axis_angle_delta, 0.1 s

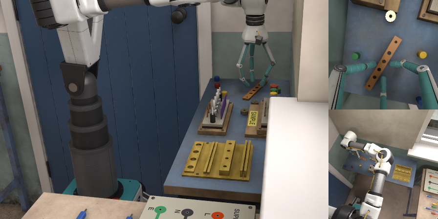R 586 124 32, 0 0 -100, -95 30 0, 40, tips 0 -26 200, 23 13 200, -22 13 200. Base. Camera 668 -1287 569, -25 88 -41, 97 25 -7

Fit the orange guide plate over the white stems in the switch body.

position: 0.0 0.0 -1.3; rotation: -0.99 -0.11 0.05 0.4; gripper: 3.9; thumb: 0.0 0.1 0.0; index: 0.0 0.0 0.0; middle: 0.0 0.0 0.0
base: 0.0 0.0 0.0
